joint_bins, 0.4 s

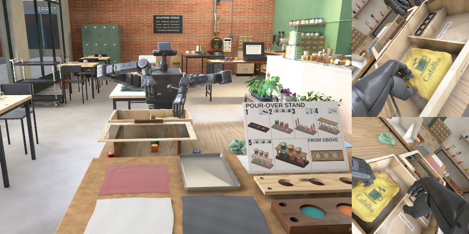R joints 123 40 -89 107 -98 77 -125, 524 -102 1013, 0 1 -100, 97 26 0, 34, tips 15 22 124, 21 71 125, 4 72 125, -12 72 122, -28 74 109. L joints 114 38 -99 120 67 -65 63, 481 57 887, 1 0 -100, -90 45 0, 26, tips 15 -27 124, 21 -68 125, 4 -68 125, -13 -68 122, -28 -67 110. Torso joints 176. Base. Camera 2411 -154 1391, -96 10 -26, 10 99 0

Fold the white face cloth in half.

128 128 128 128 128 128 128 91 128 128 128 128 128 128 128 128 128 128 128 128 128 128 128 148 129 139 113 161 119 107 79 128 129 128 128 128 128 128 128 128 128 128 128 128 127 128 128 128 128 128
